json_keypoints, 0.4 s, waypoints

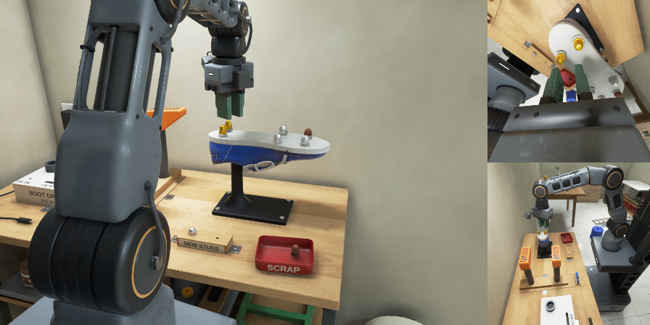R 531 66 988, 0 0 -100, 91 -41 0, 23. Base. Camera -197 -277 1203, 85 36 -39, 39 -92 -1
{"arm": {"points": [531.2, 66.0, 1107.9, 511.3, 74.9, 988.0, 550.2, 57.5, 987.8]}, "base": [0.0, 0.0, 0.000]}

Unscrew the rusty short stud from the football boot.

{"arm": {"points": [566.7, -40.4, 1122.0, 554.5, -22.2, 1002.1, 578.7, -57.3, 1001.9]}}
